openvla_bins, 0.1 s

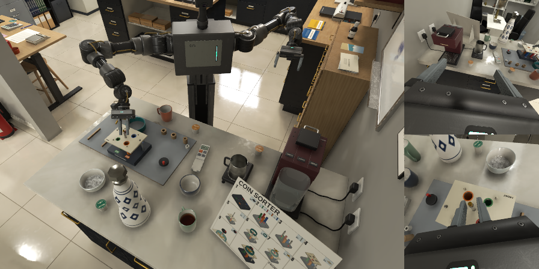R -403 -9 1264, 2 100 5, -100 2 -2, 24. L 455 -366 1313, -34 89 -31, -91 -24 32, 110. Base. Camera 1090, 0 -67 -74

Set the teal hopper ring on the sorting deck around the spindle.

127 118 121 128 127 127 55 128 128 128 128 128 128 255 128 128 128
